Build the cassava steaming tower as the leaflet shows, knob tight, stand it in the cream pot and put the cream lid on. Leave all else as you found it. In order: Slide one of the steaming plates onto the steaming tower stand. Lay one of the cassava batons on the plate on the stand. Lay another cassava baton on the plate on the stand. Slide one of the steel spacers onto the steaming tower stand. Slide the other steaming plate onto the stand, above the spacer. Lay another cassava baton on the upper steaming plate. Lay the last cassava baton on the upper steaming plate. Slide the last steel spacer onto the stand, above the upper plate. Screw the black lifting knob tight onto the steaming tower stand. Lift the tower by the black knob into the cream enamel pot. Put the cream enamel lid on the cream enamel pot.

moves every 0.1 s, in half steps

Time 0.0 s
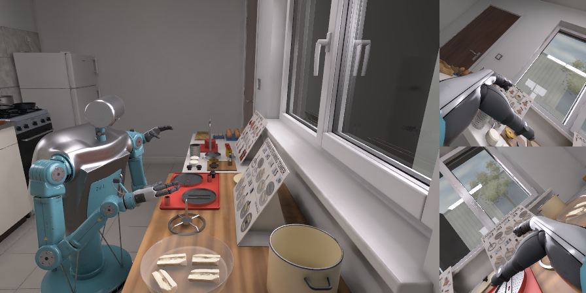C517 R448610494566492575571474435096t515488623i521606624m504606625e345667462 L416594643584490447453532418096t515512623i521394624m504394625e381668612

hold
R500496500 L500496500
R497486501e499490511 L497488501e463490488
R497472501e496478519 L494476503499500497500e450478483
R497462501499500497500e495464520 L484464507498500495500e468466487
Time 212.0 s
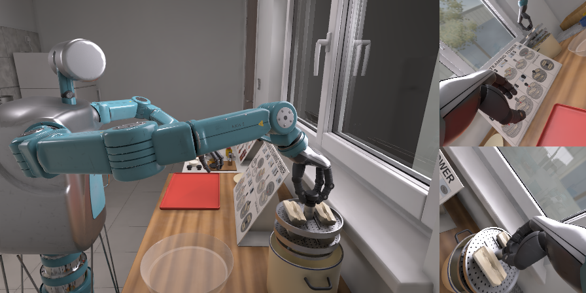C517 R554571395504600494596498529016t514527624i520558625m503559625e464533361 L493603519537590478423543546040t515480625i521426625m505425626e400548581

R502512505
R501534510e503510502
R501554507e503514499
R499560502e501524494
R498564499e501528494
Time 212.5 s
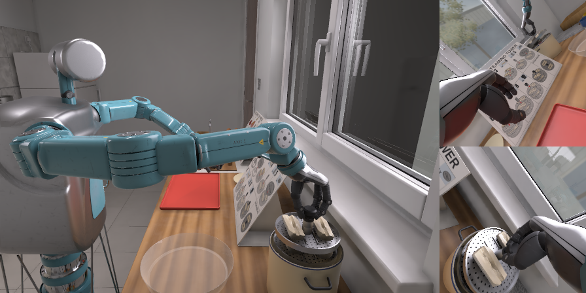C517 R555585396504600493596498529016t514527624i520558625m503559625e464537361 L492603519537590477423543546040t515480625i521426625m505425626e400548581

R498566499e502528497
R499564502e503526499
R497562501e503524502
R498560499e502524504
R500550500e504524505
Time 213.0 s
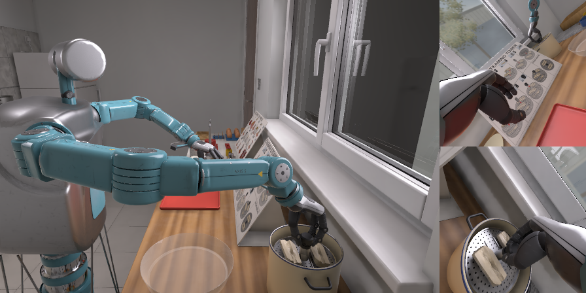C517 R555603396504600494596498529016t514527624i520558625m503559625e465544361 L493603519537590478423543546040t515480625i521426625m505425626e400548581

R497538501e502518504
R497524501e503512502
R499512502e502504504
R497510501e503506502 L497500501
R499502502e501500503
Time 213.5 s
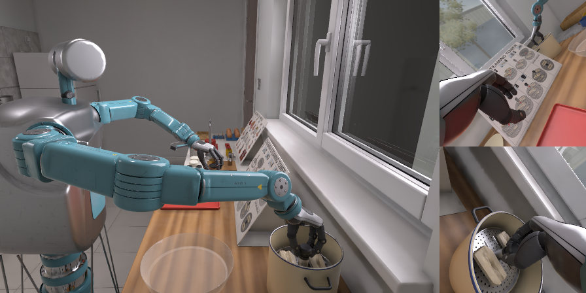C517 R555610396504600494596498529016t514527624i520558625m503559625e465548362 L492603519537590478423543546040t515480625i521426625m505425626e400548581

Re502502501
Rt502528490m502487493
hold
hold
hold
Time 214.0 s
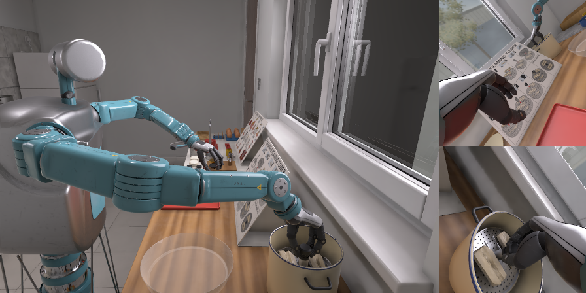C517 R555610396504600493596498529016t515527624i520558625m504559625e465548362 L492603519537590478423543546040t515480625i521426625m505425626e400548581

R498502499t501522494i500485495m501490495 L500482500t500502500i500498500m499498500
R498502499499502502500t500508498i500495498m500497498 L500464500t500503500i500497500
Rt500500499i500501500m500501500 L500448500
R500498500499498502500t500499500i499502500m500502500 L500440500
R499482502t500499500i499502500m500502500 L500446500
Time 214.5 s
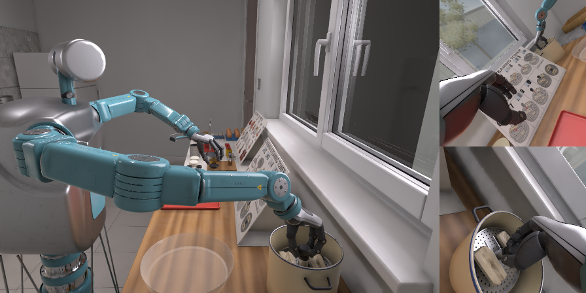C517 R555610396504600493596498529021t514524624i520560626m503560625e465548362 L492592520537590477423544546045t515483624i521423625m504424626e399540581

R496462502t500499500i499502500m500502500 L500460500
R495440504t500496499i500506499m500506499e494470490 L498478499
R489426507502498497500t501492500i500513499m501511499e491464483
R471430511505494496500t501491500i501515499m501515499e479468465
R452436516507492492500t501496500i501510500m501510500e467470449
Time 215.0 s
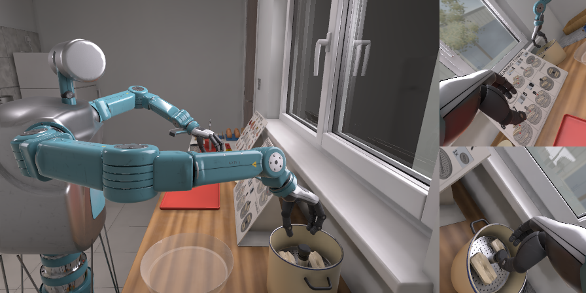C517 R550594398507600495595495532046t515515624i520575625m504575625e463542357 L492588519537590477423543546045t515483624i521423625m504423626e398535580

R427458523509488489500t500501500
R409482531512482486500
R402498534513480485500
R402502534514480483500
R402504534514480483500
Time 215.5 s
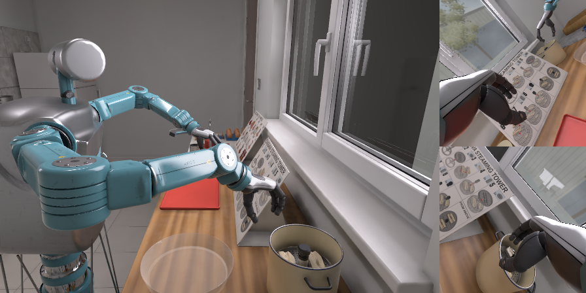C517 R527590407522597508587477544046t515517624i521577625m504577625e448542340 L492588519537590477423543546045t515483624i521423625m504423626e399535580

R401506533513480485500
R403512532513482485500
R408524533513482485500
R417542529512482486500
R432554523510486490500
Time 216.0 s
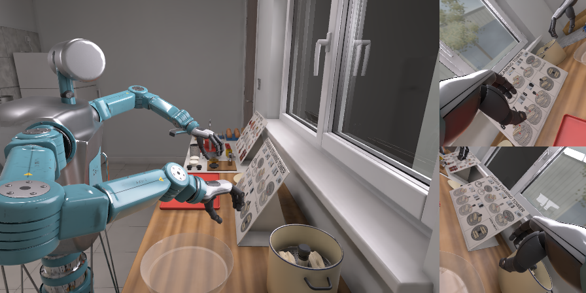C517 R504596415533591523574460554046t515517624i521577625m504577625e434548330 L492588519537590477423544546045t515483624i521423625m504423626e399535580

R452550516506490494500
R471540511505494496500
R488522505
R496508502500498500500
hold
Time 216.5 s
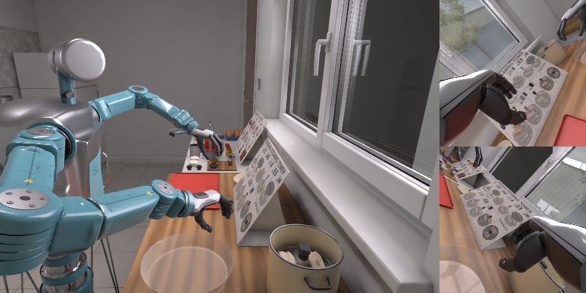C517 R499603418535590527571456555046t515517624i521577625m504577625e432550329 L492588519537590478423543546045t515483624i521423625m504423626e399535580

R500500500
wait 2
R503502499 L502500501
R504502498
hold
L501500498
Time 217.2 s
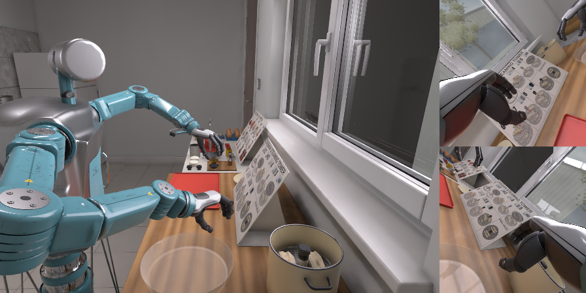C517 R499603417534590527571456556046t515517624i521577625m504577625e432550329 L492588520537590478423543546045t515483624i521423625m504423626e399535580

hold
hold
B501503501
B504511505
B508522510
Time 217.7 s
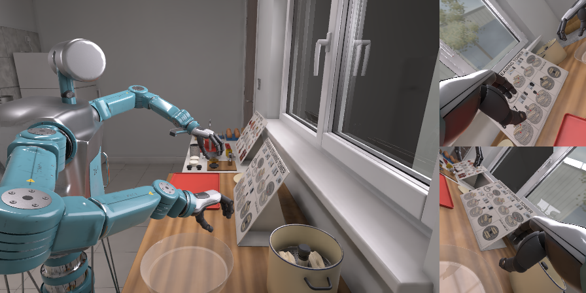C517 R499603418534590527571456556046t515517624i521577625m504577625e433550331 L492588520537590478423543546045t515483624i521423625m504423626e398535582

B511533516
B514543520
B517551524
B519556527
B520560529
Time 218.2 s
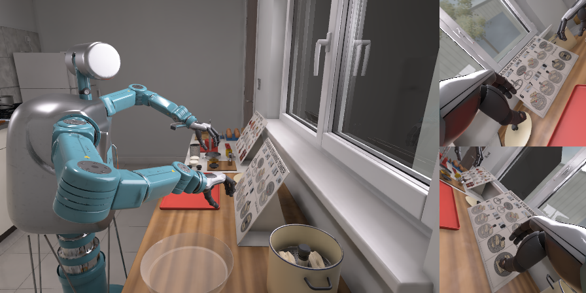C517 R502603456532590530566456561046t515517624i521577625m504577625e444550362 L487588557539590481419543539045t515483624i521423625m504423626e389535610

B520561529
B520560528
B519556527
B517551525
B514544521
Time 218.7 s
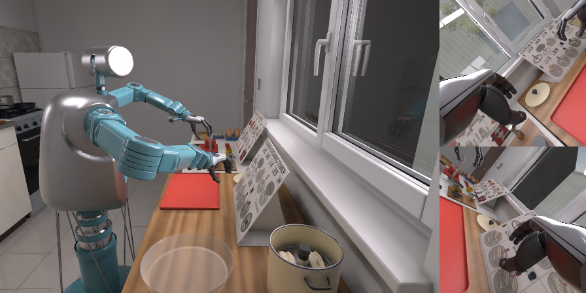C517 R502603505529590533559457568046t515517624i521577625m504577625e454550405 L477588604541590485415544530045t515483624i521423625m504423626e373535645

B512534516
B508524511
B504512506
hold
hold
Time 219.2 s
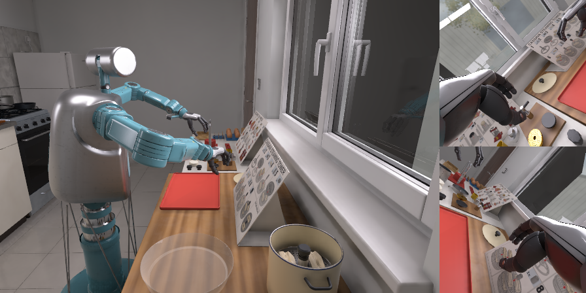C517 R501603522528590534556457570046t515517624i521577625m504577625e456550420 L471588620541590486414544527045t515483624i521423625m504423626e366535658

L501500498
hold
hold
hold
hold
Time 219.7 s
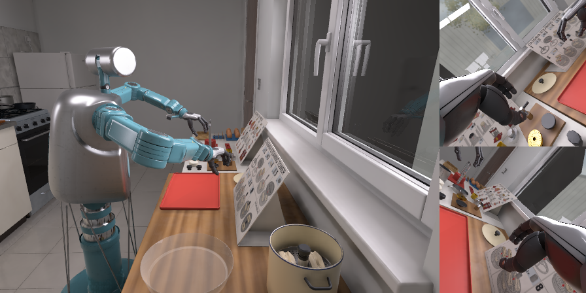C517 R501603521528590534556456570046t515517624i521577625m504577625e456550420 L472588619541590486414543527045t515483624i521423625m504423626e367535657

R508486514497498498500t500498500i500502500m500502500
R519472531490496497500
R534476558481494494500
R544488580474492492500
R552496591471490490500
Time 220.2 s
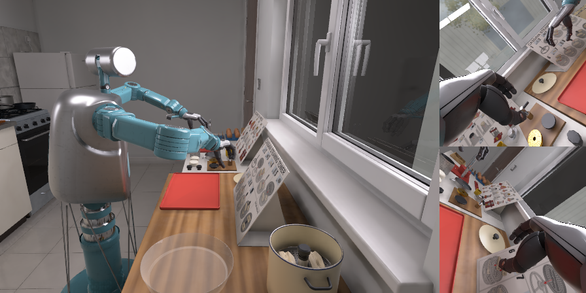C517 R509599534530593522551465579049t515515624i521579625m504579625e467549431 L472588619541590487414543527045t515483624i521423625m504423626e366535657

R554498595469488489500e572474617
R554500595469488489500e559466623
R554502595471490490500e545468627
R552514591471490490500
R550530586472490489500
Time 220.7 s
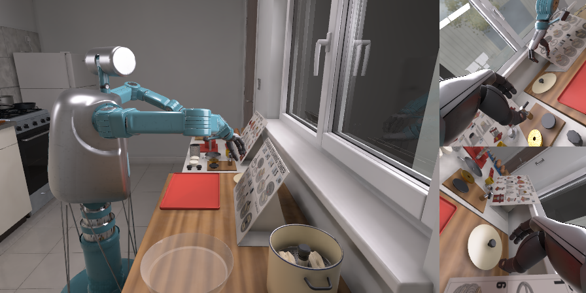C517 R523601558537593499540485591049t515515624i521579625m504579625e481542464 L471588619541590487414543527045t515483624i521423625m504423626e367535657

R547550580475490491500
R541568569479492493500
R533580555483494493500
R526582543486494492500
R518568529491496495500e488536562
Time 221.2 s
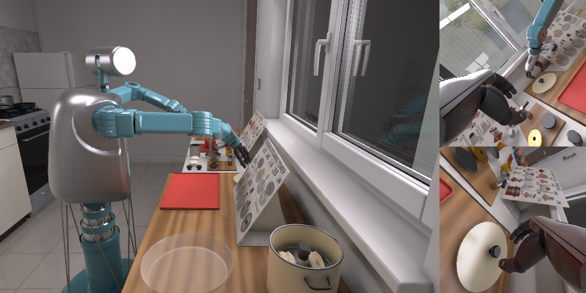C517 R533618573543589485533499594049t515515624i521579625m504579625e481550492 L472588619541590487414543527045t515483624i521423625m504423626e367535657

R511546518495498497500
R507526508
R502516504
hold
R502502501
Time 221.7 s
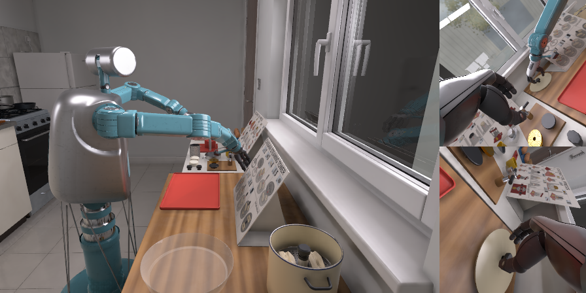C517 R534624575544588484533501594049t515515624i521579625m504579625e479553498 L472588619541590487414543527045t515483624i521423625m504423626e367535657

hold
hold
hold
R493480501498502499500t500502500i500499500 L493482496500496500500
R488456500498506499500t500509500i500495500m500497500 L486462492500490500500
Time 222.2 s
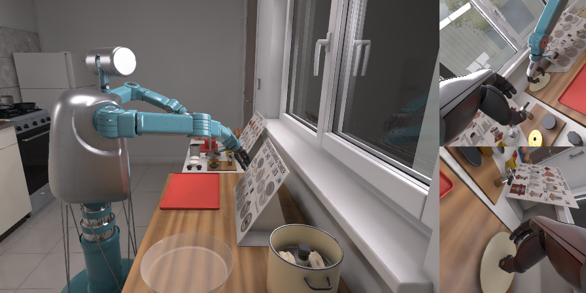C517 R533621575544588483534501594048t515516624i521579625m504579625e479553498 L471585619542590487414543526045t515483624i521423625m504423626e366535658

R493426496500514500500t500503500i500499500m500499500 L477438487500484500500
R501410489500520500500t501509499i500494500m500496500 L472422484500482500500
R503400486500526500500t500497500i500501500m500499500e501440494 L469412482500480500500
R503398486500528500500e497436498 L467412481500478500500
R503394486500528500500 L468410479500476500500
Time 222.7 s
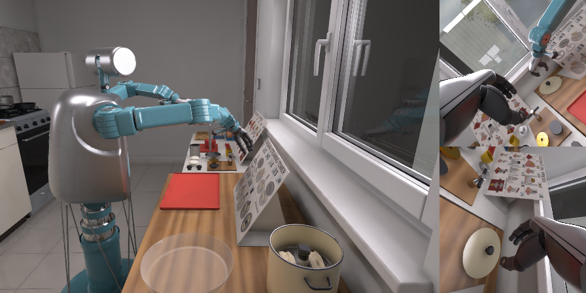C517 R533596572540588475552500585043t515518624i521577625m504576625e480539495 L463564615543590495411544509045t515483624i521423625m504423626e358532658

R505396487499526502500 L468410479500478500500
R505400487499526502500 L470414480502480501500e493452489
R505406487500524500500 L472422484502480501500
R503424490500520500500 L477438487500484500500
R501448494498514499500 L485456489500490500500
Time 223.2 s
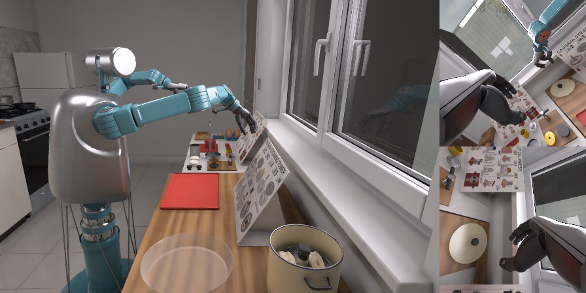C517 R534574569534589468568500573044t515517624i521577625m504576625e478528497 L456545611544590503410544495045t515483624i521423625m504423626e357521655

R501474498 L494478494
R501492498 L498494499500498500500
R500500500500500500500 L500500500
R500500500
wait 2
R502504501 L502504501
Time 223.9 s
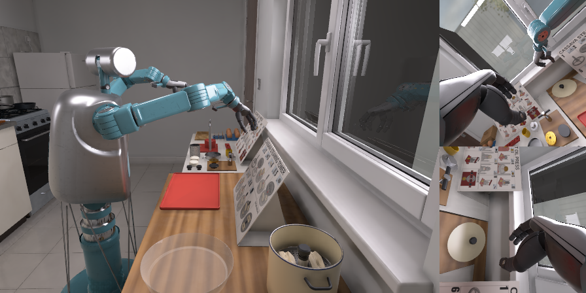C517 R534571568533588467570501571044t515517624i521577625m504576625e477526498 L455543610544590504410544493045t515483624i521423625m504423626e357520655

R502514501e507524499 L502512501e510526506
R502528501e515550497 L502526501e517550510
R503542499e522568494 L503540502e521566512
R503548499e524574495 L503546502e522572515
R502552501499500502500e522576498 L502550501499500502500e522570515
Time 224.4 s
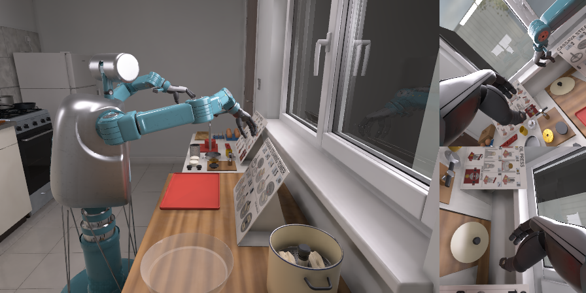C517 R535579568533588467570501571044t515517624i521577625m504576625e481539497 L456551611543590503410544493045t515483624i521423625m504423626e361533658

R500552500e521572500 L502550501e518566513
R502548501e520564497 L502546501e516560512
R502542501e520560497 L502542501e517558510
R500544500e521566500 L500546500e519562511
R500544500e519564499 L500544500e519558511
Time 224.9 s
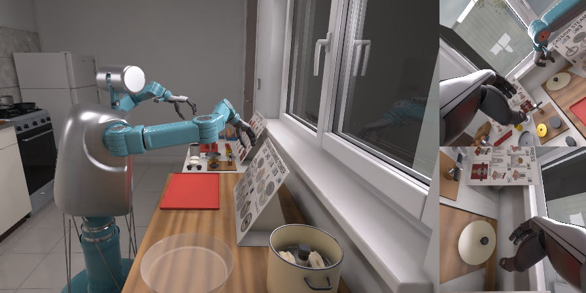C517 R535592568532588466570502571044t515517624i521577625m504576625e486557497 L456563611543590503410543492045t515483624i521423625m504423626e366549661

R500540500e518558501 L500540500e517552510
R500538500e518556501 L500538500e517550510
R500542500e518560501 L500542500e519554511
R500544500e518562501 L501544498e520554509
R500540500e517560503 L501540498e520552509
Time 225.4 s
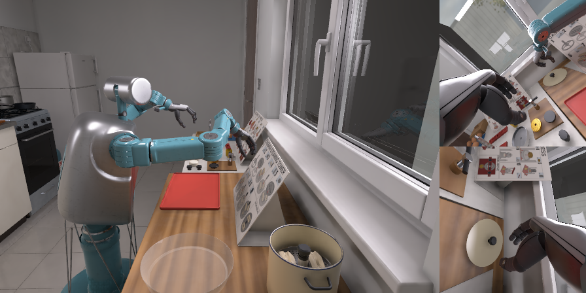C517 R535603569532588466570501571044t515517624i521577625m504576625e491573497 L456574611543590503410543492045t515483624i521423625m504423626e371564664

R498538499e517558503 L500538500e520550509
R500538500e519560504 L500538500e520550509
R500540500e518566505 L498542499e522554510
R500538500e517568507 L498540499e525556509
R498532499e516564509 L498534499e527554509
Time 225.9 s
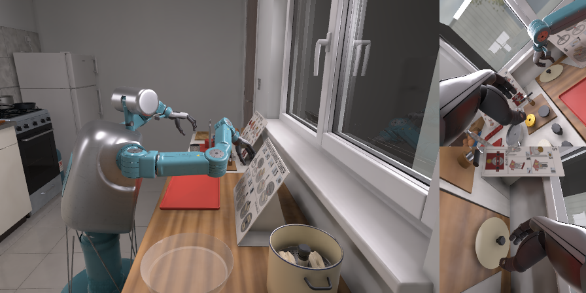C517 R535613568532588466570501571044t515517624i521577625m504576625e496590498 L456585611543590503410543492045t515483624i521423625m504423626e376578666

R497522498501500498500e515558511 L497524498501500498500e530546508
R497512501e510544510 L497512498e523532504
R497502501e501524510 Le513516501
L498498499
hold
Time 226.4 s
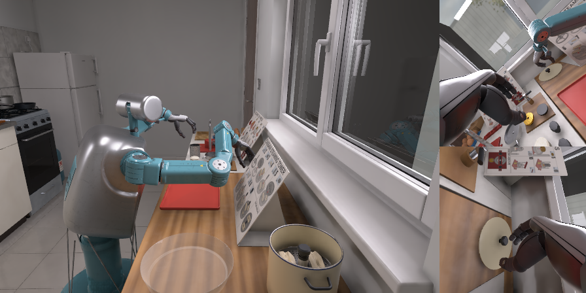C517 R534615568533588467570500571044t515517624i521577625m504576625e498599499 L455587610544590504411544493045t515483624i521423625m504423626e381585667

hold
hold
L500484500
L500466500
L502450501
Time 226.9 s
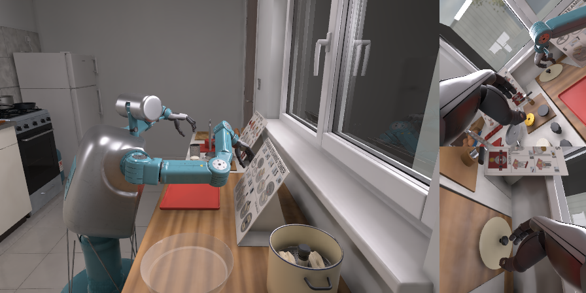C517 R534616568533588467570501571044t515517624i521577625m504576625e498599500 L455585611544590503410544493045t515483624i521423625m504423626e382583667

L502442501
L500450500
L500464500
L502480501
hold
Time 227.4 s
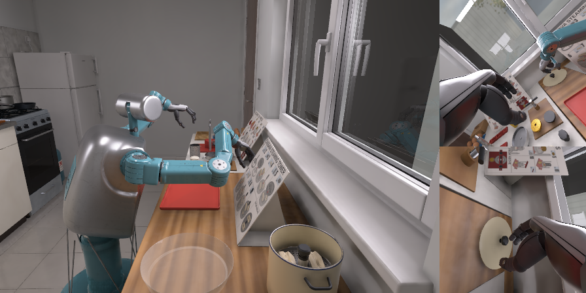C517 R534616568533588467570501571044t515517624i521577625m504576625e498599500 L455573611544590503410544493045t515483624i521423625m504423626e385577665

hold
L500502500
hold
hold
hold
L500502500
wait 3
R500492500e497506505 L498494499
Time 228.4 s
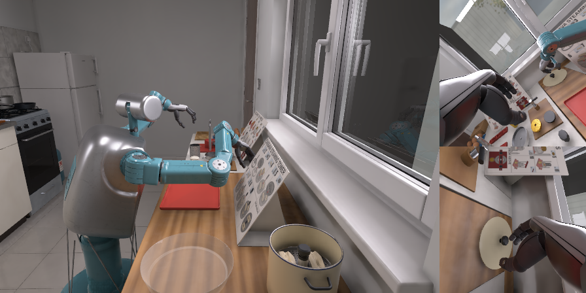C517 R534616568533588467570501571044t515517624i521577625m504576625e498599499 L456573610544590503410544493045t515483624i521423625m504423626e385577665

R498476499501500498500e487508515 L497478498501500498500e508490493
R497460498e475502520 L495460497e510482490
R497452498e468492523 L498454496e504472489
R500462500e468490523 L500462500e497472489
R503482502e473500524 L505478503e499484493
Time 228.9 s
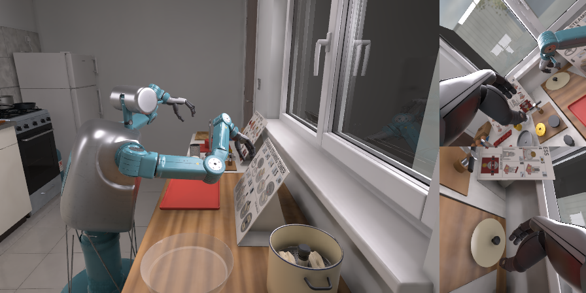C517 R534606568533588467570500571044t515517624i521577625m504576625e492599504 L455563610544590504411544493045t515483624i521423625m504423626e386572663

R503498502497500501500e481514521 L507494504499500502500e505498496
Re490514513
R502502501
hold
hold
